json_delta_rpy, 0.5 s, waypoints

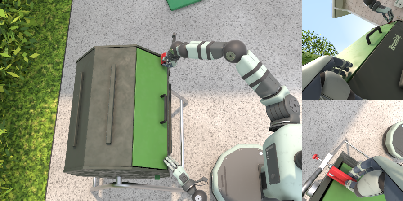R 558 -570 947, 77 -25 -59, -57 15 -81, 3, tips 12 40 102, 17 54 105, 4 57 105, -11 50 102. L 520 -34 874, 56 -54 -62, -35 52 -78, 81, tips 13 10 103, 18 -90 104, 3 -90 105, -11 -89 102. Camera 478 143 2286, 10 -34 -94, -99 -2 -10

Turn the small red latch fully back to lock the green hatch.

{"right": {"position": {"x": -24.9, "y": 3.0, "z": 21.3}, "rotation": {"roll": -1.0, "pitch": -0.3, "yaw": 0.7}, "grip": 0.10, "thumb": {"thumb_x": -0.3, "thumb_y": -2.1, "thumb_z": 0.7}, "index": {"index_x": 0.2, "index_y": 2.1, "index_z": 0.3}, "middle": {"middle_x": 0.0, "middle_y": 2.6, "middle_z": 0.9}, "ring": {"ring_x": 0.0, "ring_y": 2.2, "ring_z": 0.0}}, "left": {"position": {"x": -38.6, "y": 7.8, "z": 39.7}, "rotation": {"roll": 0.1, "pitch": 0.5, "yaw": 0.4}, "thumb": {"thumb_x": 0.0, "thumb_y": -0.2, "thumb_z": 0.1}, "index": {"index_x": 0.0, "index_y": 0.7, "index_z": 0.3}, "middle": {"middle_x": 0.0, "middle_y": 0.4, "middle_z": 0.1}, "ring": {"ring_x": 0.3, "ring_y": -0.6, "ring_z": -0.1}}}
